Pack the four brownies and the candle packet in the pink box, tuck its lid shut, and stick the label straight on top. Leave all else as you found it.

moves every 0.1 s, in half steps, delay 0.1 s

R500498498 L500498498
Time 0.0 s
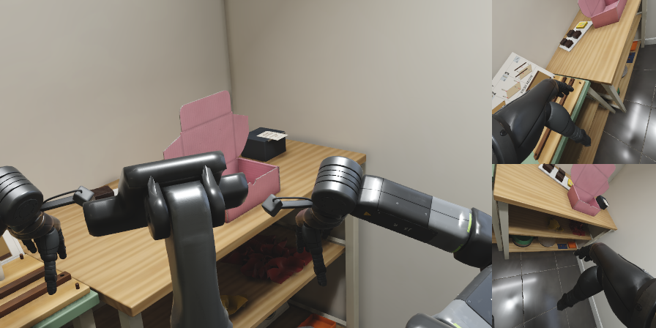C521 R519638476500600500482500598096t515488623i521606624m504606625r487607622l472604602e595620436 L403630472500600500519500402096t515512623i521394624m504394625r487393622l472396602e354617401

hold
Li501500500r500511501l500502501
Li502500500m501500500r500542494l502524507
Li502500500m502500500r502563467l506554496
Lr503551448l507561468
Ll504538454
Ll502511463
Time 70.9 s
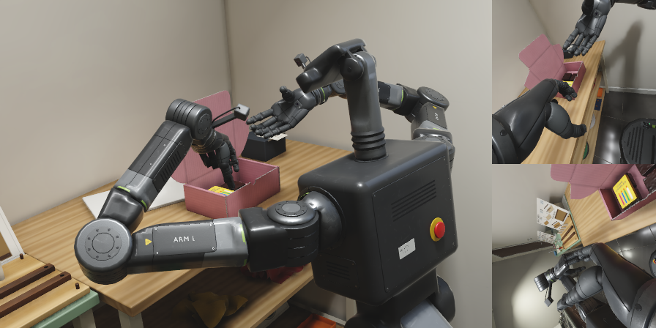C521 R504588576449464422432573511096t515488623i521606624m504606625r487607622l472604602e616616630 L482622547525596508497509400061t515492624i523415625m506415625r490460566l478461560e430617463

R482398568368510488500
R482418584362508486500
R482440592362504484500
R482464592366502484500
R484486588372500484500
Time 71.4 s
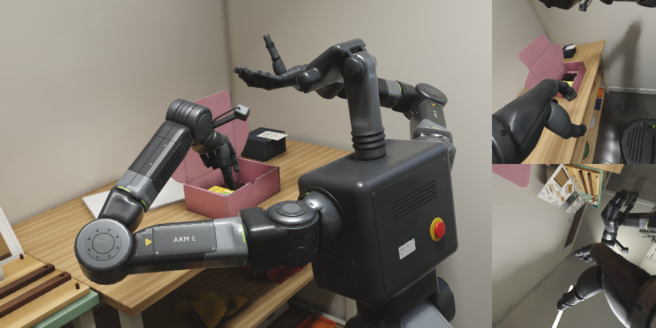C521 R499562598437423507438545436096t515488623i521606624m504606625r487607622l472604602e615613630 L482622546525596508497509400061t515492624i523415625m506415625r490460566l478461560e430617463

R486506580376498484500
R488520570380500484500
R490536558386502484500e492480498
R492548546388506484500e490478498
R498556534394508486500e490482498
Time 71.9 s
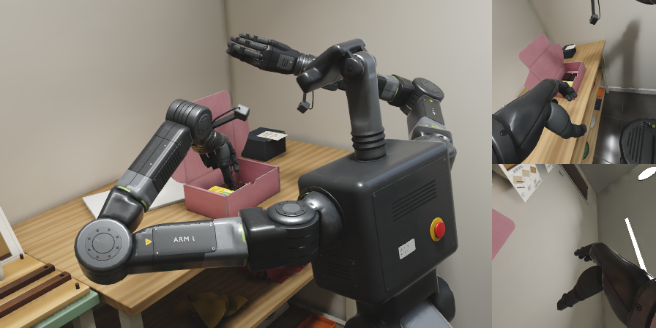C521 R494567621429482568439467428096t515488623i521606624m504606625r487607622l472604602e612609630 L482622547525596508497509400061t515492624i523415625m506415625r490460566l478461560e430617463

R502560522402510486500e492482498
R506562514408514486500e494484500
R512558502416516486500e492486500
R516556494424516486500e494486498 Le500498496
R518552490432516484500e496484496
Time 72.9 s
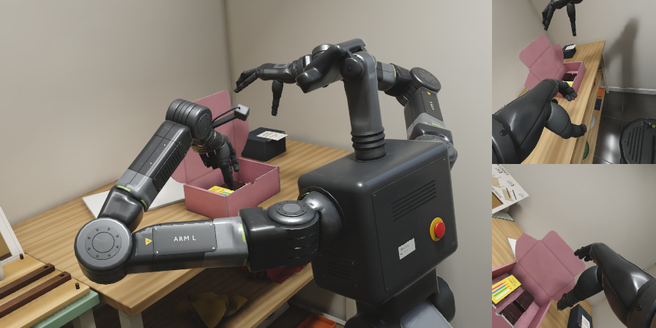C521 R500600622454584530421446529096t515488623i521606624m504606625r487607622l472604602e610602629 L482622547525596508497509400061t515492624i523415625m506415625r490460566l478461560e430617462

R514516490480508492500
R510508492486506496500
R508504494492504496500
hold
hold
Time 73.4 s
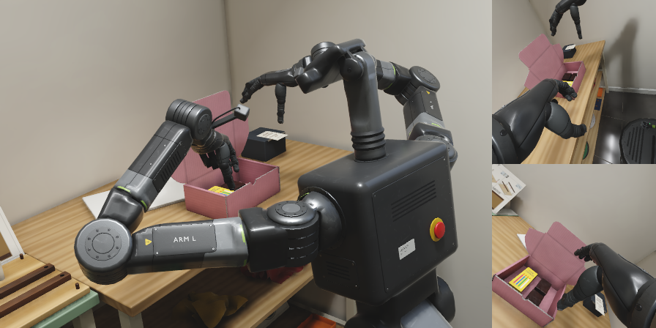C521 R503605620462591517420458544096t515488623i521606624m504606625r487607622l472604602e609601629 L482622546525596508497509400061t515492624i523415625m506415625r490460566l478461560e430617463

hold
hold
hold
R504496498
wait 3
Lt501499500i500499500
Lt518490501i501488499m500494501r500500502
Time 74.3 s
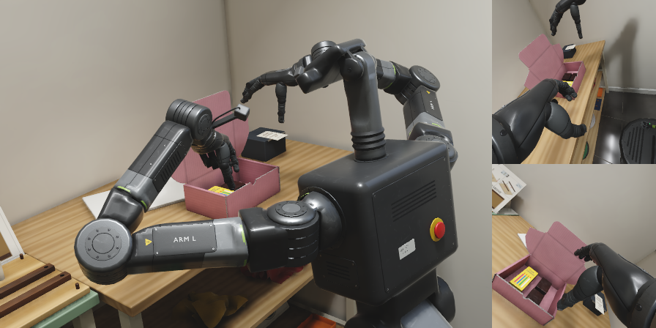C521 R503605619462591517420459544096t515488623i521606624m504606625r487607622l472604602e609601629 L482622546525596508497509400061t515491624i524415625m506415625r490460566l478461560e430617463

Lt545467492i502472493m500476501r500501517l500500507
Lt554444476i502455482m499453492r496473549l496489532
Lt534429459i502460480m498448484r492421545l486452543
Lt497432455i501474483m498462481r493401515l481421519
Lt483456470i500489491l484430494
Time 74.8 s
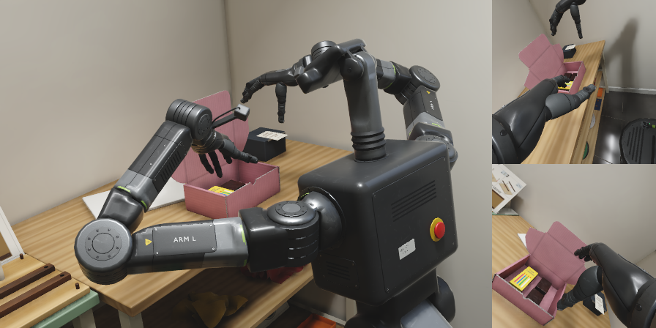C521 R503605619462591517420459544096t515488623i521606624m504606625r487607622l472604602e609601629 L482622546525596508498509400039t574415586i526364605m505358613r483390619l465418605e430617463

Lt485482488i500493493m499490491r500470483l492462482
Lt492496499i500495494m500493493r500490491l500488490
Rt501500500i500501500 Lr500493493l501496496
Rt520512503i501507497m500504500r500501500 Ll502498498
Rt550542495i502517492m500514497r499509497l499502499
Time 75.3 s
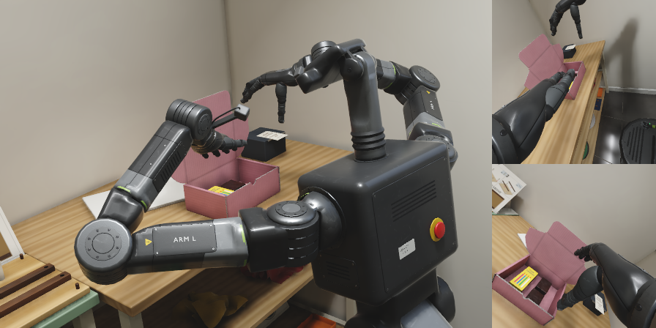C521 R503605619462591517420459544096t520490624i521606624m504607625r487607622l472604602e609601629 L482622546525596508497509400029t556396574i526357597m505347602r483355598l460378586e430617463

Rt559571477i504532479m500534488r498516493l495508495
Rt534588458i505530478m500534485r496530483l491514489
Rt494578456m500528482r496523485l490515486
Rr497519484l493509490
Rt481522486i500504496m501508492r499510490
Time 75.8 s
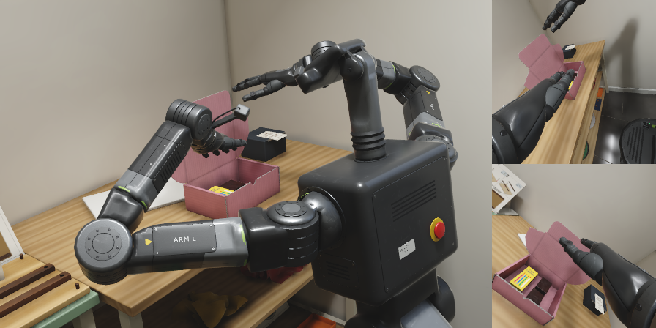C521 R503605619462591517420459544037t570591582i526639602m504648608r483637606l463618591e609601629 L482622546525596508497509400029t556396574i526357597m505347602r483355597l460378585e430617463

Rt491507496i500503496l498503496
R498498500t495503499i500503496r500502498 L500498500500498498500
R486498504500498502500i500503496m500501499 L496498504500494494500
R468498508502498504500t499500501i500501498 L490500512500488488500
R446500512504496504500t500500499l500503497e462496504 L484500518502480480500
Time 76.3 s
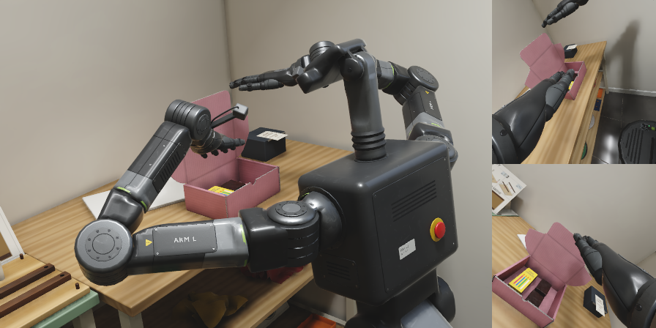C521 R501605620461591517420458543029t556604575i526644597m505653602r483645598l460620589e608601629 L481622547528596509501509400029t556396574i526357597m505347602r483355597l460378585e430618462

R432498516504494506500t501500500e450498504 L482500522502474476500
R426498518504494508500t500500499e446504506 L480500522502472474500
R430498518504494508500l500502497e448504502 L482500522502472474500
R446496514504496506500l499502497 L480498522502472474500
R468498508504498504500 L482500522500474474500
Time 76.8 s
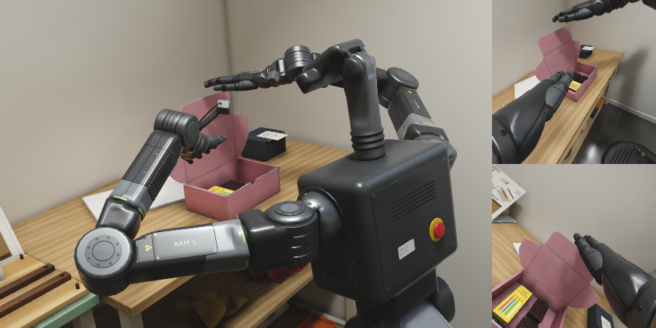C521 R483605625456588518420453538029t555604574i526643597m505653602r483645598l461622586e595601630 L477622554546587518526507404029t556396574i526357597m505347602r483355597l460378585e431620459

R486498504l499501498 L482500524502474474500
Rl500502497 L484500524502472474500
L482500522502472474500
L484500522502474474500
R502498498 L484500522502474474500
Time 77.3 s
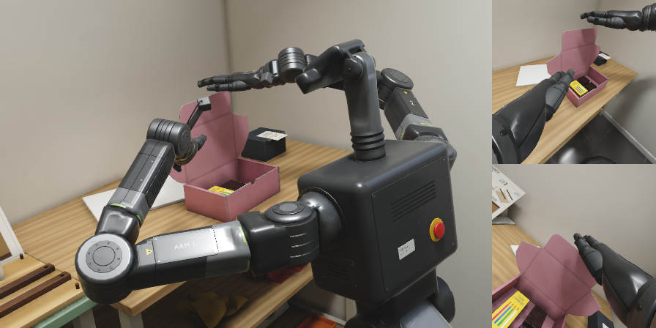C521 R479605626455587519421451537029t555604574i526643597m505653602r483645598l461622587e592602630 L472622561559574533550498413029t556396574i526357597m505347602r483355597l460378585e431622458

L482500524500472474500
L482500522500472474500
L484500522502474474500
L486502522502472474500
L486502524502472474500
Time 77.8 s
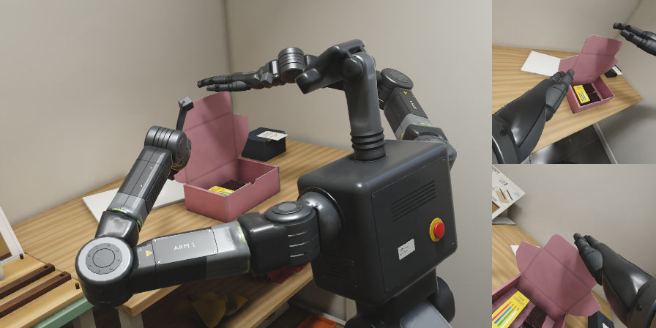C521 R479605626455587519421451537029t555604574i526643597m505653602r483645598l461622587e592602630 L467622568566557549568484428029t556396574i526357597m505347602r483355597l460378585e431624458

L486500522500474474500
L484500522500474474500
L486500524502472476500
L486500524502472476500
L486500522502474474500e498498514
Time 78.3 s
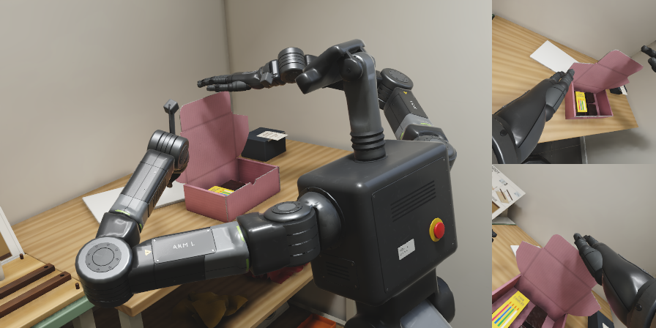C521 R479605626455587519421451537029t555604574i526643597m505653602r483645598l461622587e592602630 L462622575563541566578467446029t556396574i526357597m505347602r483355597l460378585e430626460

L486500522502474474500
L490500518502478480500
L494500512500484486500
hold
L502496500500498498500
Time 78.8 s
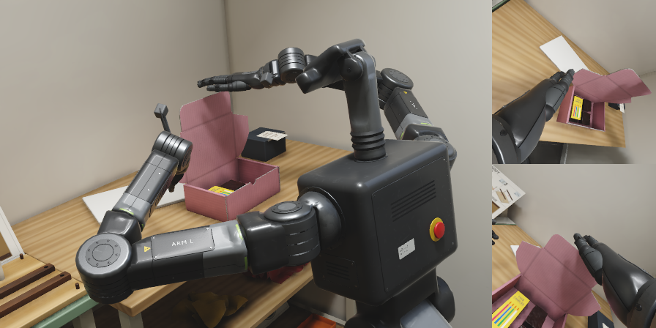C521 R479605626455587519421451537029t555604574i526643597m505653602r483645598l461622586e592602630 L459622580556530577579453461029t556396574i526357597m505347602r483355597l460378585e430626464

Rl499501498
Rl499502497
L502498500
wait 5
L504498500
hold
hold
hold
Re494516504
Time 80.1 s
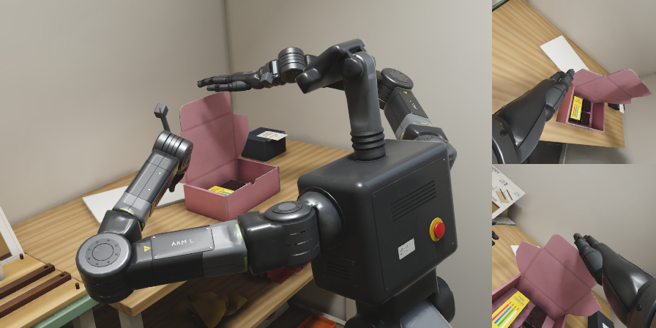C521 R479605626455587519421451537029t555604574i526643597m505653602r483645598l460622587e592601630 L459622580556530577579453461029t556396574i526357597m505347602r483355597l460378585e429626464

Re478538508
Re472554510
Re466560508
Re464558504
R502498498e462560502
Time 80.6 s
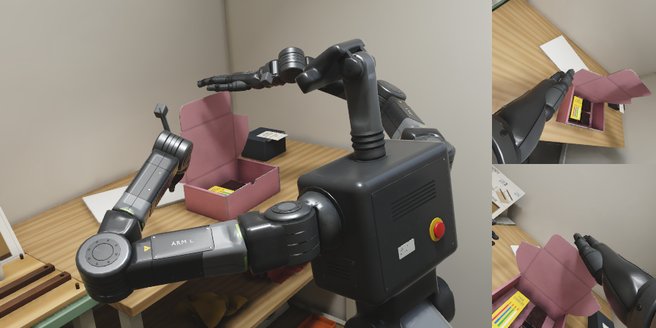C521 R479605626455587519421451537029t555604574i526643597m505653602r483645598l460622586e585614632 L459622580556530577579453461029t556396574i526357597m505347602r483355597l460378585e430626464

Rl500501498e458560498
Rl500502497e456558494
Rl500502498e452556488
Re448556484
Rl499502497e462540486
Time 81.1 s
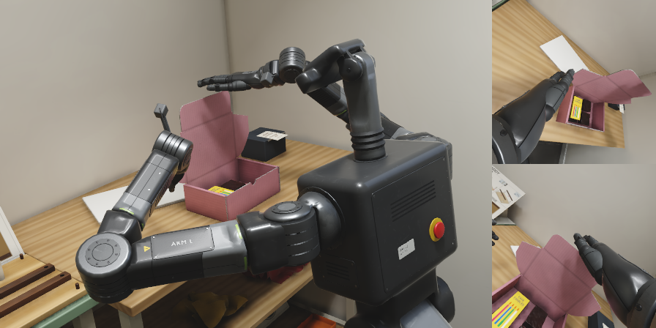C521 R479605626455587519421451537029t555604574i526643597m505653602r483645598l460622587e575627631 L459622580556530577579453461029t556396574i526357597m505347602r483355597l460378585e429626464

Rl499502497
R504496500
Rl500501498
Rl500501498
R502500500
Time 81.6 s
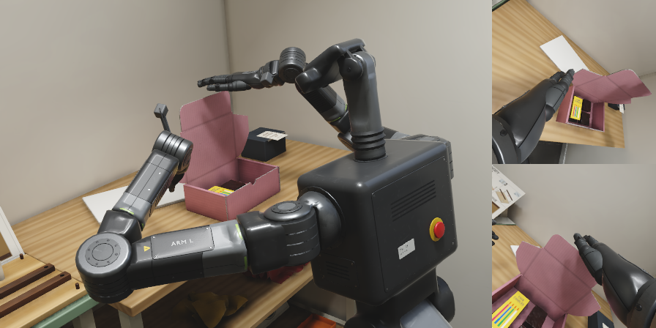C521 R479605626455587519421451537029t555604574i526643597m505653602r483645598l460623585e570632629 L459622580556530577579453461029t556396574i526357597m505347602r483355597l460378585e430626464

R498512504l500501498
R494528512l500502497
R494538510
R500540504
R514532492502500502500
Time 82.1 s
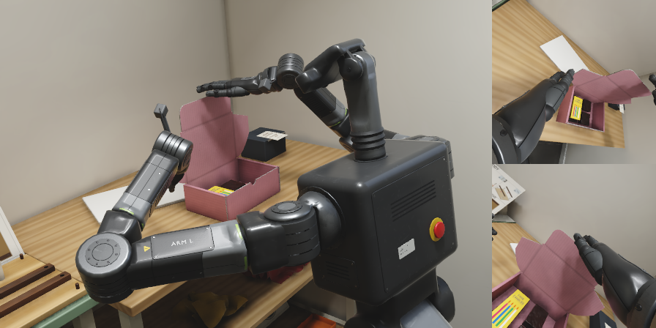C521 R478611628455587519421451537029t555604574i526643597m505653602r483645598l461622587e572637629 L459622580556530577579452461029t556396574i526357597m505347602r483355597l460378585e430626464

R528524482504500506500
R534520476506500508500i500500501
R534524474506500508500
R530530478508500510500i500498503
R526538482510500512500i500498503
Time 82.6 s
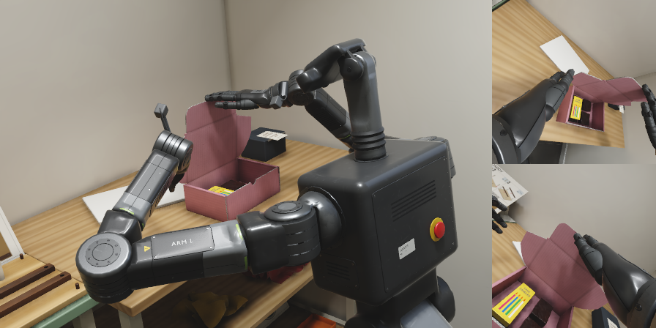C521 R484617623450583523424445534031t555604574i527646594m505654601r483646596l461622587e579643629 L459622580556529577579453461029t556396574i526357597m505347602r483355597l460378585e430626464

R514546492512500514500
R500552502510500512500m500498503
R494558506i500495506m500496504r499496505
R494566506494502490500m500495506l499502497
R494574506484502478500i500492510r499494507
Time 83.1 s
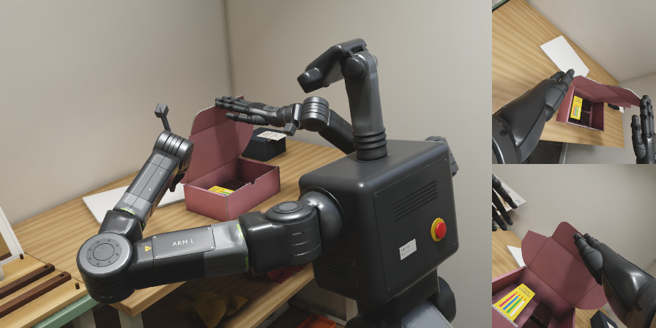C521 R487624621438571532434430526035t555604574i527649589m505659595r482651590l461622587e588656626 L459622580556529577579453461029t556396574i526357597m505347602r483355597l460378585e430626464

R496566506478500472500m500493508r499493508
R500544502474500468500i499492508r500493507
R504530498474500468500m499496504r500494506
R512508490476502470500i499498502m499497504
R524490482478502472500i500503497
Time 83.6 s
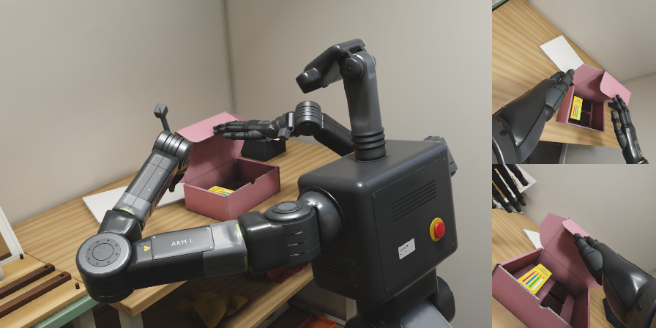C521 R487639620457588517420453537026t555604574i527638602m505652603r482642600l460622587e585654627 L459622580556530577579453461029t556396574i526357597m505347602r483355597l460378585e429626464

R546466476484500478500i500504496r500499502
R568448472488500484500i500504496m499497503
R588442482490502490500m499498502r500501500
R596448496490502494500i500501499
R584460516482506498500m499500500r500503497
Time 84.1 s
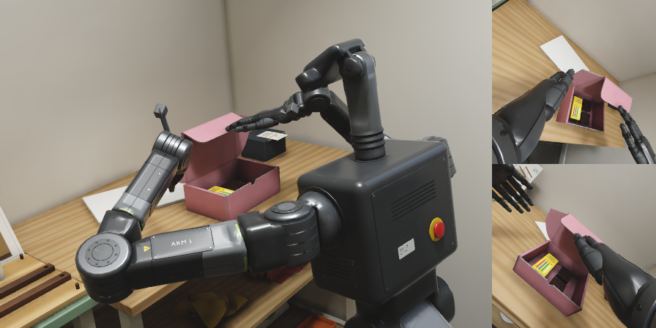C521 R501630615470595507415470543028t556604574i527643597m504651605r482641601l460622587e586645630 L459622580556529577579452461029t556396574i526357597m505347602r483355597l460378585e430626464

R562470530472510500500m500502498r500503496
R536482538466512502500m500503497
R518490538464512504500
R508494538466512506500
R506496536466514506500
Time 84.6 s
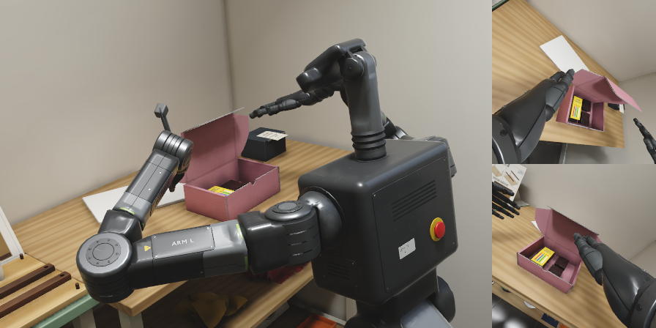C521 R515623622468593483420483557030t556604574i527643597m504653602r482645597l460622587e597645631 L459622580556530577579452461029t556396574i526357597m505347602r483355597l460378585e430626464

R506498536466514506500
R506498536466514506500
R506498536466512506500
R504500534466512506500
R504500534466514506500
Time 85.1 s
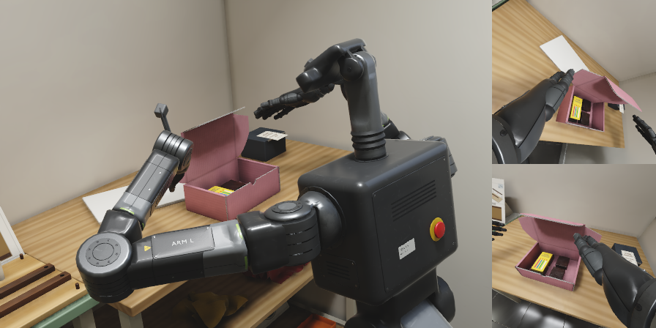C521 R516623630461583461427497568030t556604574i527643597m504654602r482645597l460622586e598648630 L459622580556530577579453461029t556396574i526357597m505347602r483355597l460378585e430626464

R506500534466514506500l500502498
R506498534466512504500l500501498
R506500532466512504500l500502498
R506500532466514506500
R506500534466514506500l500499500
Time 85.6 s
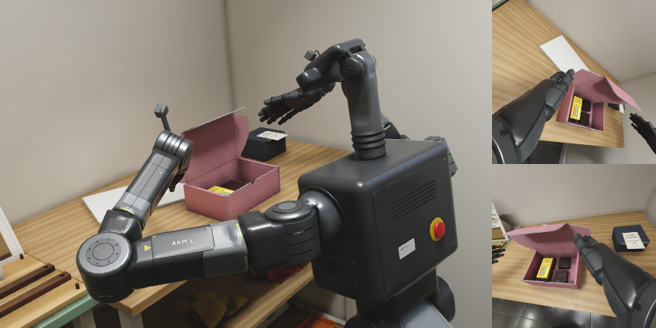C521 R516622639451566442435517574030t556604574i527643597m504654602r482645597l460623585e599650629 L459622580556530577579453461029t556396574i526357597m505347602r483355597l460378585e430626464

R506500534466512506500l500499501
R504500532468512506500
R504500532468514504500
R506500534466514504500
R506500528472510504500
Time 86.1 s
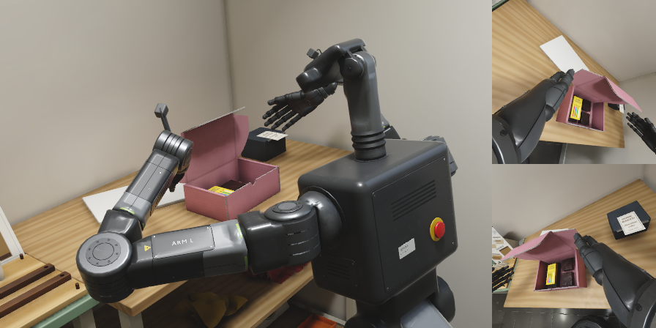C521 R517622648441543432443537573030t556604574i527643597m504654602r482645597l460623585e599652628 L459622580556530577579453461029t556396574i526357597m505347602r483355597l460378585e430626464

R504500520480508504500
R502498510488506502500
hold
hold
hold
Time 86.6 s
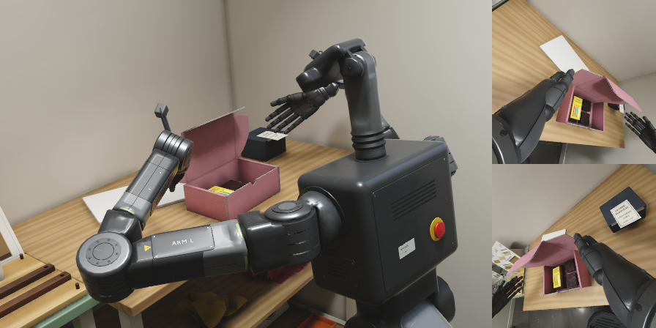C521 R518622653435529430446548570030t556604574i527643597m504654602r482645597l460623585e599653628 L459622580556530577579453461029t556396574i526357597m505347602r483355597l460378585e430626464

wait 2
R482496508500496498500 L488496516498504500500
R458494518500492494500 L472492536494508498500
R430490532500488490500 L454492560490510496500
R412490540498486488500 L442490576488512496500
R408488536498488488500 L446490580488512496500
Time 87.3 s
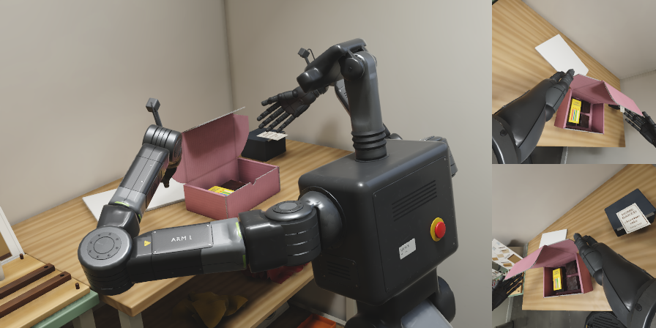C521 R507621658442532425444551565030t556604574i527643597m504654602r482645597l460623585e584642631 L452621590561533572576449459029t556396574i526357597m505347602r483355597l460378585e428626477

R412488528500490488500 L452490576490512496500
R418490510502492492500 L468492576492508498500e508484586
R418492494 L484494580
R430496484502500498500 L502496572
R450496478 L514498554
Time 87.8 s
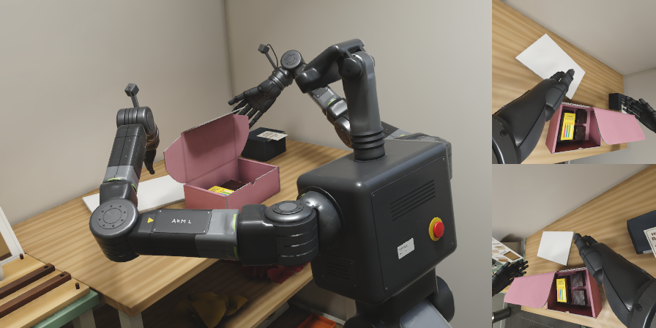C521 R486620662451535420443556560030t556604574i527643597m504654602r482645597l460623585e566624628 L443620609568536564571444457029t556396574i526357597m505347602r483355597l460378585e430623495

R482498474502502502500 L522496522
R510498470502504504500 L530496496502496502500
R528500470504506506500 L536498480506494506500
R532500468506508508500 L538500476508492508500
R528502464506516510500e552568508 L540502480508484508500
